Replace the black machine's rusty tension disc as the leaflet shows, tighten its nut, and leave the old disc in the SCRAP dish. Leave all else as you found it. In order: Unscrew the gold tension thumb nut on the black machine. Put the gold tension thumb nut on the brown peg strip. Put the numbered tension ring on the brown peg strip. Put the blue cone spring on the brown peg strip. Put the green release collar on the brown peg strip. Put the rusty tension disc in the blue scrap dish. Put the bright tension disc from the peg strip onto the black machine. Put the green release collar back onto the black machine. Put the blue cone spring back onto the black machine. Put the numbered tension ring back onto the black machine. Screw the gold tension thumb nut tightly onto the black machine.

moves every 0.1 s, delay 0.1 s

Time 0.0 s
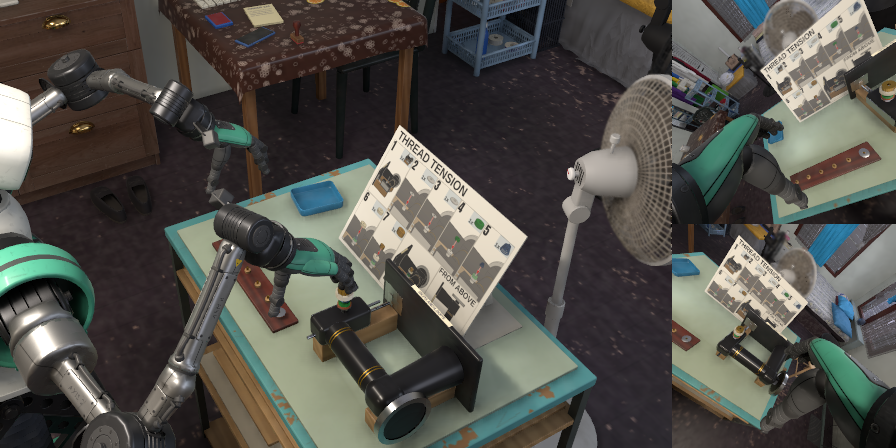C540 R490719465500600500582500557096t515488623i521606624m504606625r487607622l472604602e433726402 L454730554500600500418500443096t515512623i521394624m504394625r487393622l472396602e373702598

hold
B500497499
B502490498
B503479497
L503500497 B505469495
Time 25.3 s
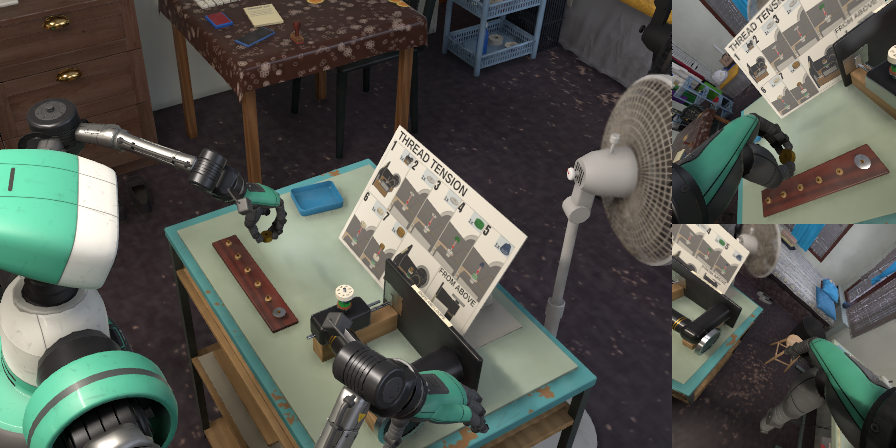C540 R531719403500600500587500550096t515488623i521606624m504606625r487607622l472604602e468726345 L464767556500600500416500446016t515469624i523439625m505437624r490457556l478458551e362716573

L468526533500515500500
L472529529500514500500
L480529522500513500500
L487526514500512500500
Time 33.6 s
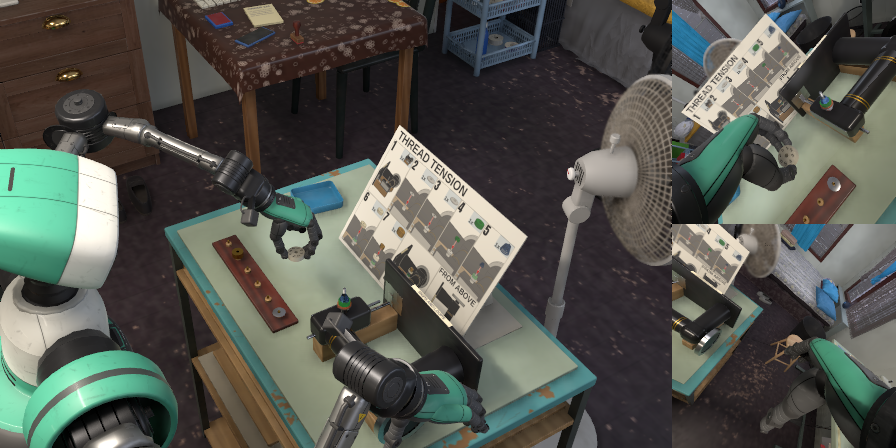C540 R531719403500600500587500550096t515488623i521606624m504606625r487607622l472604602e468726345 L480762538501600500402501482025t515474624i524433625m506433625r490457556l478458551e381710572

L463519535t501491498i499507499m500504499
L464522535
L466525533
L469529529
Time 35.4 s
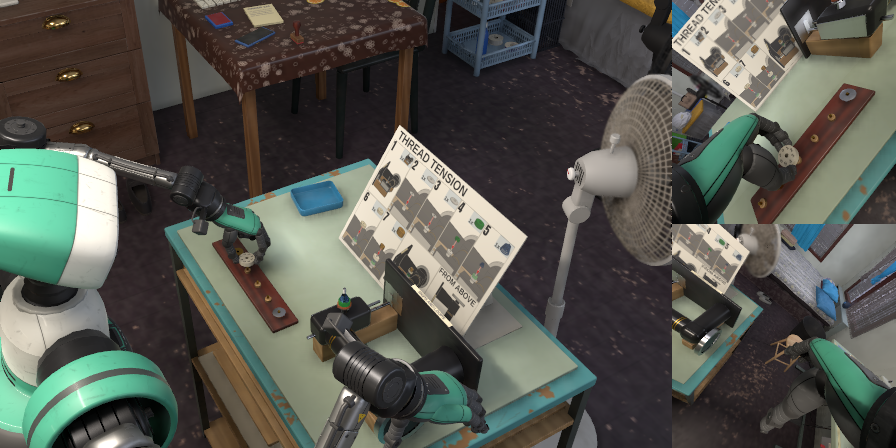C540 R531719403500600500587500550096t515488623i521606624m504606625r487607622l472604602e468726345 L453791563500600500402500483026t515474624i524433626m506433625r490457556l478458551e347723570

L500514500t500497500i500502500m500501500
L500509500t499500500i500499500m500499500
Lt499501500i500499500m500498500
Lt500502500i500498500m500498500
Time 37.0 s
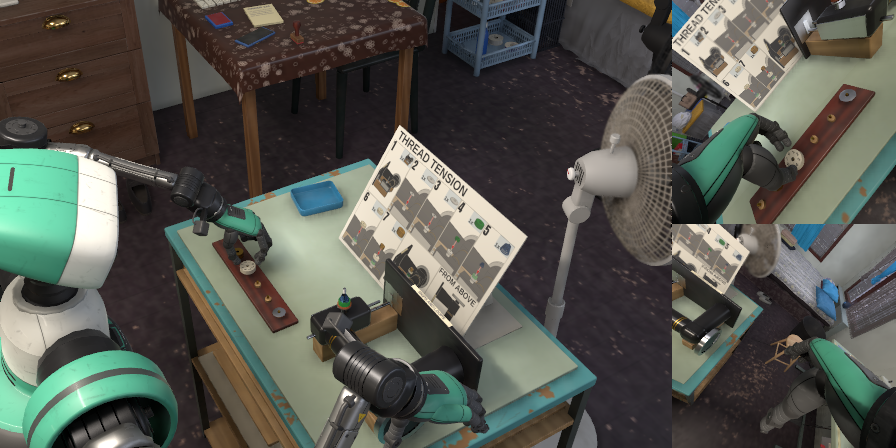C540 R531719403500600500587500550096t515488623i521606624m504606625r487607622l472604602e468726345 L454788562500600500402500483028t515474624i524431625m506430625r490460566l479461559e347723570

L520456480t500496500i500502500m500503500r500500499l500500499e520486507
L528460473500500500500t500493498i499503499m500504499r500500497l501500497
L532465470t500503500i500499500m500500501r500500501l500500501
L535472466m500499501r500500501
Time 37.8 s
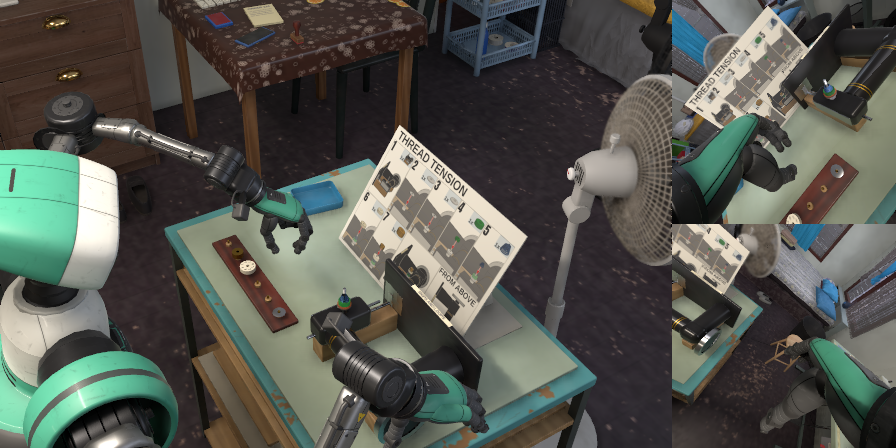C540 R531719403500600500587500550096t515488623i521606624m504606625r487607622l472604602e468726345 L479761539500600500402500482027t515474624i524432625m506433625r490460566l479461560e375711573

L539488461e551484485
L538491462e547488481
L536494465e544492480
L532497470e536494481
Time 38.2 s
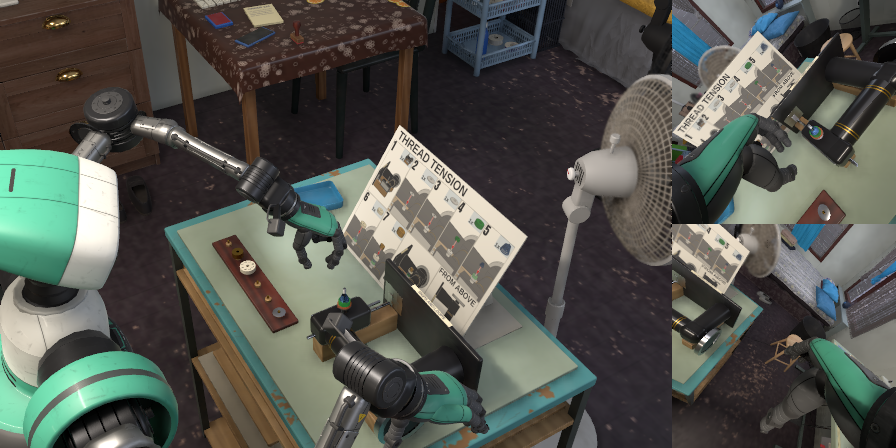C540 R531719403500600500587500550096t515488623i521606624m504606625r487607622l472604602e468726345 L495757523499600500402499482027t515474624i524432625m506433625r490460566l479461560e397705567

L525501476
L516503484
L508504492
L503503498
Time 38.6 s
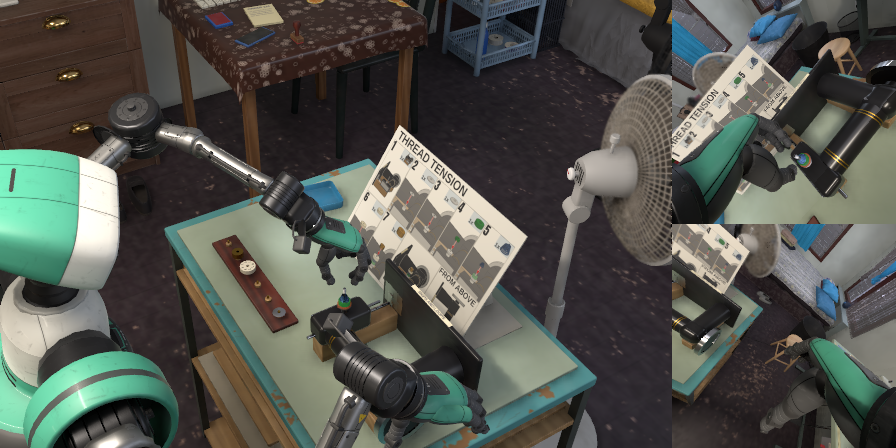C540 R531719403500600500587500550096t515488623i521606624m504606625r487607622l472604602e468726345 L505757514499600500402499482027t515474624i524432625m506433625r490460566l479461560e410704560

hold
hold
hold
hold
L500506500
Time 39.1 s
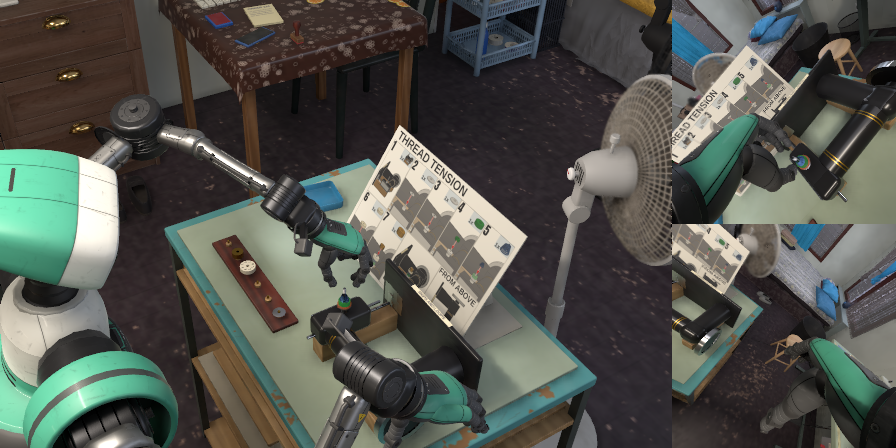C540 R531719403500600500587500550096t515488623i521606624m504606625r487607622l472604602e468726345 L505758513500600500402500482027t515474624i524432625m506433625r490460566l479461560e411704559

L500513500
L500520500
L500523500t500498500i500502500m500503500
L499519500t500496500i500504500m500505500
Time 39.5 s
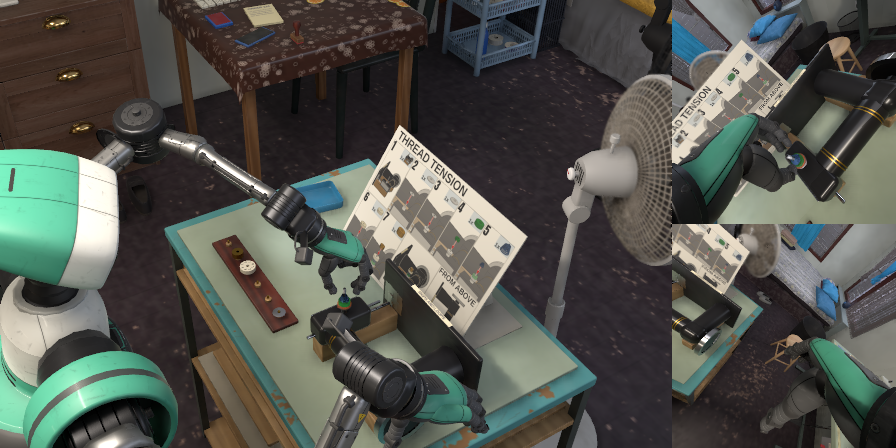C540 R531719403500600500587500550096t515488623i521606624m504606625r487607622l472604602e468726345 L505764513500600500402500482027t515474624i524432625m506433625r490460566l479461560e411707559

L500512500i500504500m500506500
L500505500t500496500i500504500m500506499
Lt500497500i500504500m500506499
Lt500497500i500505500m500505500
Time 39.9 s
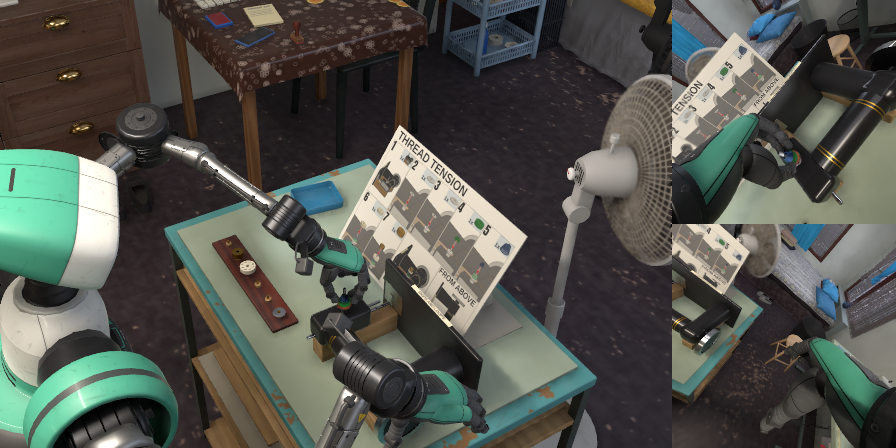C540 R531719403500600500587500550096t515488623i521606624m504606625r487607622l472604602e468726345 L505769513500600500402500482017t515470624i524437625m506439625r490460566l479461560e412709560

Lt499497500i500505500m500501500
Lt499497500i500505500m500499500
Lt500499500i500501500m500502499
Lt501495499i499501499m500504499r500499498l500500498
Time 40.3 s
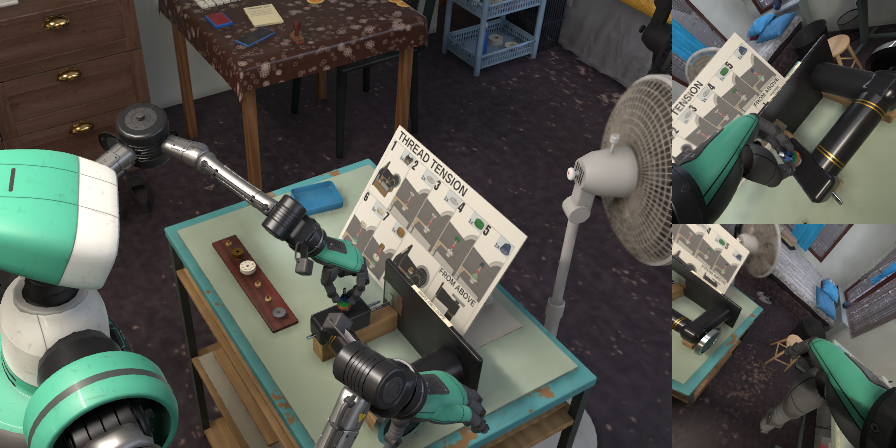C540 R531719403500600500587500550096t515488623i521606624m504606625r487607622l472604602e468726345 L505769513500600500402500482012t515468624i524441626m506441625r490460566l479461560e412709560

Lt501497499i499500499r500500497
Lt501496499i499503499m500505499l501500497
Lt500496499r500500497
L499499500t500495499m500505498l501499498
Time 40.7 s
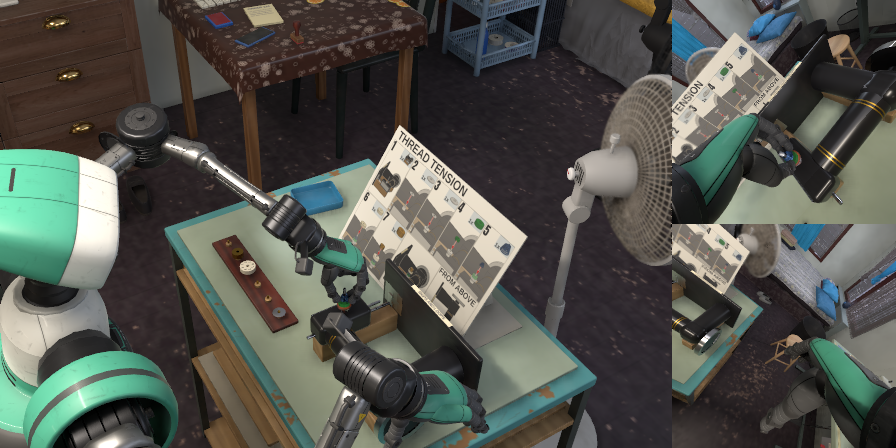C540 R531719403500600500587500550096t515488623i521606624m504606625r487607622l472604602e468726345 L505769513500600500402500482011t516468624i523441625m507441626r490460563l479461557e412709560

L499494500t500494498i500503499m499506497r500500497l500499498
L499487500r500499497l500500498
L500479499l500500498e499489498
L499475500t500496499m500502499l500499498e497488499
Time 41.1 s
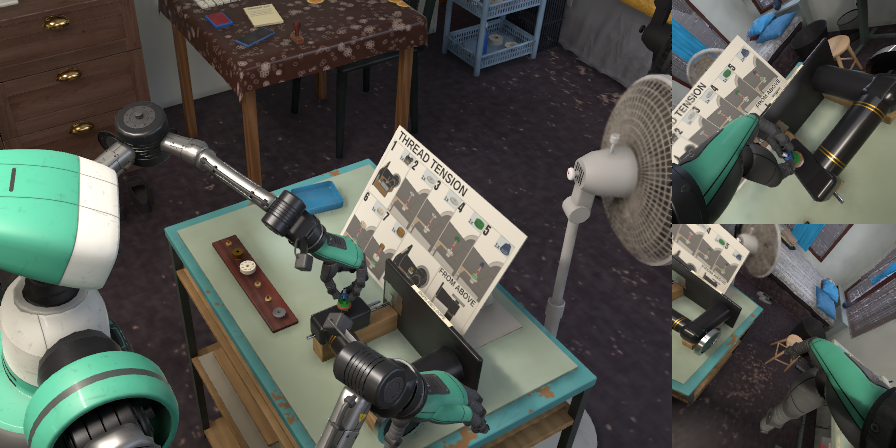C540 R531719403500600500587500550096t515488623i521606624m504606625r487607622l472604602e468726345 L505765513500600500402500482009t516467624i524441625m506444625r490459560l479460554e411709560

L494478504m501502500l500499499e493490502
L488485511e485493508
L477494520l500500501
L467502529
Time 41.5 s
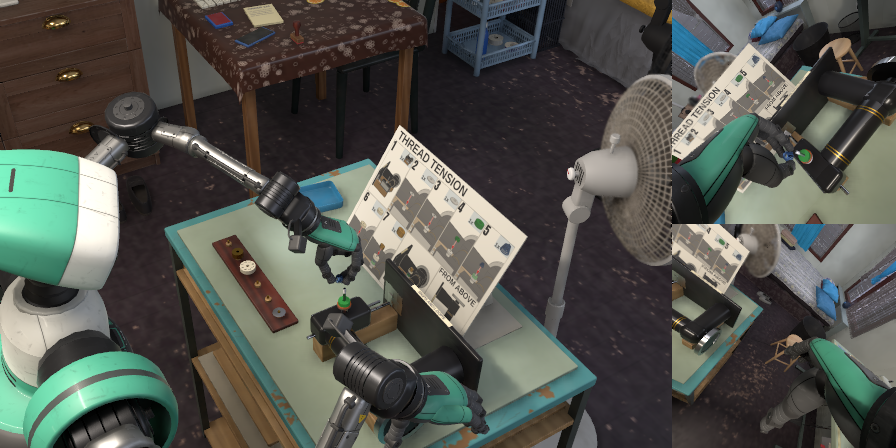C540 R531719403500600500587500550096t515488623i521606624m504606625r487607622l472604602e468726345 L502758516500600500402500482010t516467624i524442625m507443626r490459559l478459553e408704561

L460508534
L457513536t500494499e450510520
L457517536m499504498l501500499
L459519536t500493498r500499499
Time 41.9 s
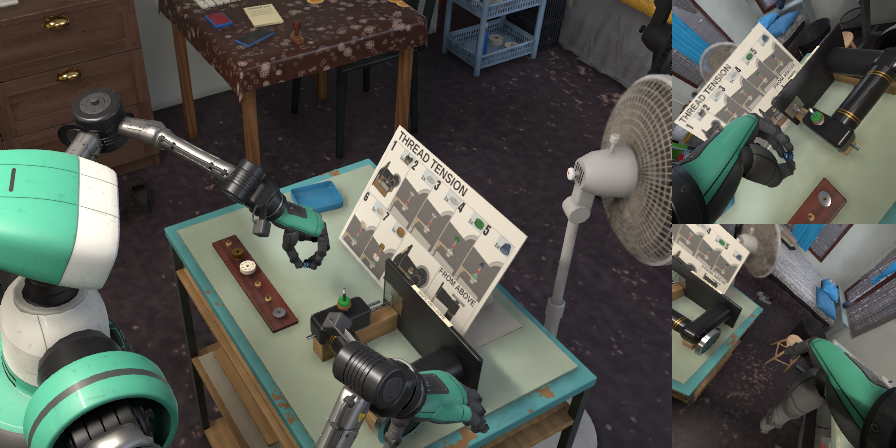C540 R531719404500600500587500550096t515488623i521606624m504606625r487607622l472604602e468727345 L485762531501600500402501482010t516467624i524442625m507443626r490459559l478459554e390708570

L460524534t500495498m499503498
L462526533t500496499m500502499
L464531530r500500501
L469535527l500500501
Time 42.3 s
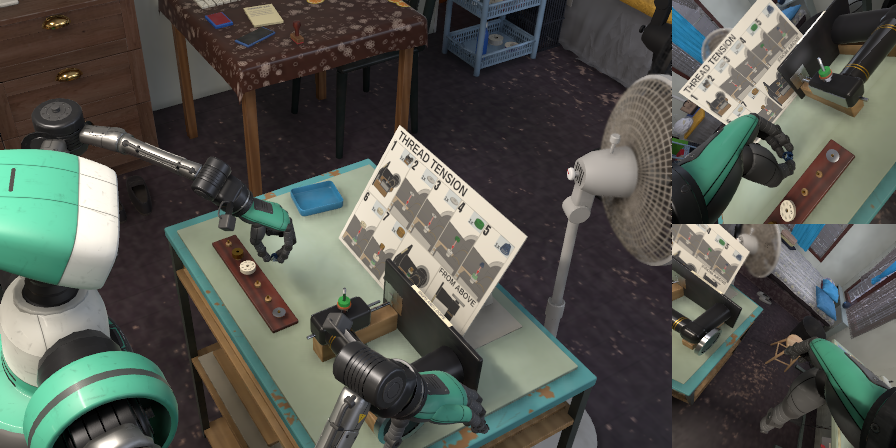C540 R531719403500600500587500550096t515488623i521606624m504606625r487607622l472604602e468727345 L468772545500600500402500482010t516467624i524442625m506443625r490458558l479459553e368715573

L478534519i499502500
L486531512
L494523505
L498515502
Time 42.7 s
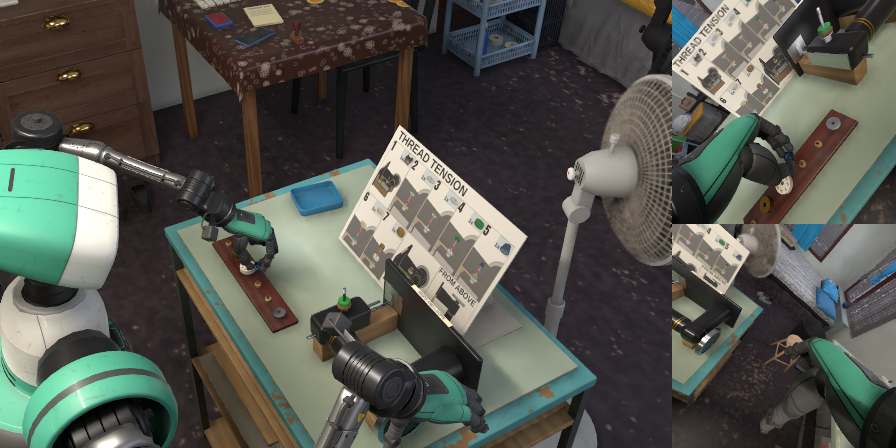C540 R531719403500600500587500550096t515488623i521606624m504606625r487607622l472604602e468726345 L460785552500600500402500483010t516468624i524441626m506443625r490458559l479459554e355721572

L500506500
hold
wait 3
L500500500
hold
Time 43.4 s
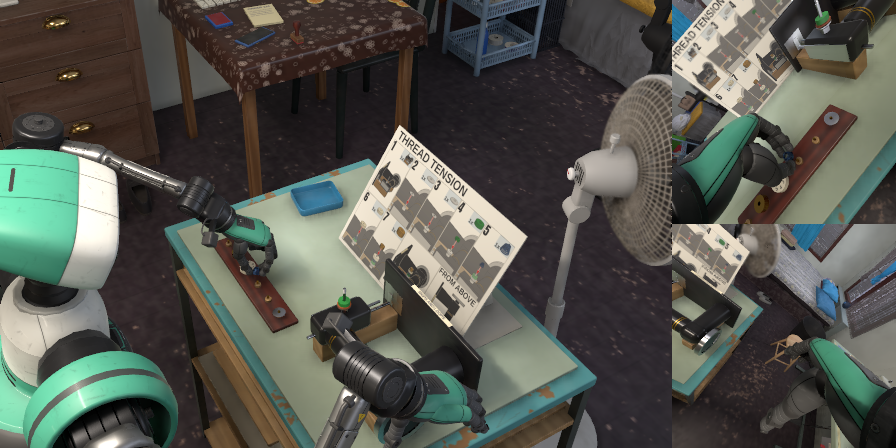C540 R531719403500600500587500550096t515488623i521606624m504606625r487607622l472604602e468726345 L460788552500600500402500482010t516468624i524441626m506443625r490458559l479459554e355722572

L500505500e500497501
L500509501
L500514501
L499518500t500496499i500502499m500501500
